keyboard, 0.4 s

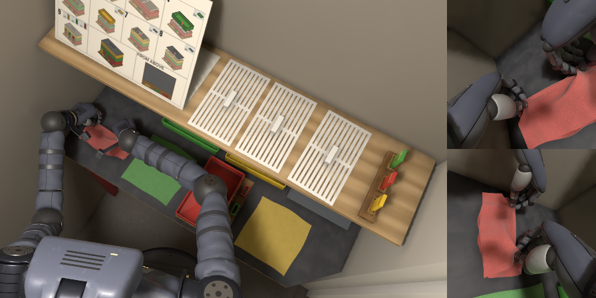R -321 1356 532, 1 100 -1, -50 1 87, 0, tips 18 46 122, 21 60 125, 4 47 125, -12 48 122, -28 50 109. L -436 1355 591, 0 100 -1, -50 -1 -87, 0, tips 17 -51 123, 21 -65 125, 4 -52 125, -13 -54 122, -28 -56 110. Base. Camera 2115, 2 94 35, 100 -3 0

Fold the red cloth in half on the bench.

R> d6 f13 w11 L> d6 f12 w11
